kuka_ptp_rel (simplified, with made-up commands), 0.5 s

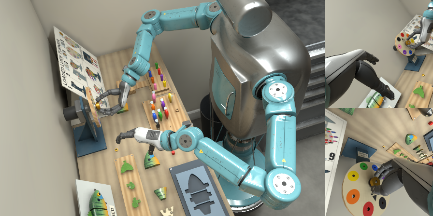R joints 77 38 -81 107 27 -48 -74, 622 -92 200, 100 4 -2, -4 65 -76, 29, tips 14 25 124, 25 68 125, 6 69 126. L joints 82 67 -73 124 47 -39 44, 535 186 264, 45 -25 -86, -74 43 -51, 96, tips 15 12 123, 21 -106 124, 4 -106 125. Torso joints 332. Base. Camera 550 783 1182, -13 -61 -78, -95 29 -8

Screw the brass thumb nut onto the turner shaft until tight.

R: PTP_REL {A1 -1.00, A2 1.40, A3 0.29, A4 4.25, A5 -1.76, A6 -2.42, A7 1.72}
R: GRIP(41.8)
R: SET_thumb({thumb_x 0.3, thumb_y -5.8, thumb_z 0.0})
R: SET_index({index_x -0.5, index_y 5.3, index_z 0.0})
R: SET_middle({middle_x 0.0, middle_y 5.7, middle_z -1.0})
